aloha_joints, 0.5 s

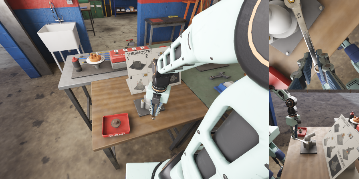R joints 55 -2 59 135 0 46 26, 332 17 957, 0 -2 -100, -38 -93 2, 13. Torso joints 320. Base. Camera 2 130 1459, 71 -1 -71, -2 -100 0
[0.965, -0.034, 1.035, 2.357, 0.007, 0.806, 0.450, 0.10, 0.320, 0.000, 0.000, 0.000]

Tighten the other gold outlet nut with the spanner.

[0.643, -0.017, 0.733, 2.353, 0.015, 0.802, 0.479, 0.00, 0.321, 0.000, 0.000, 0.000]
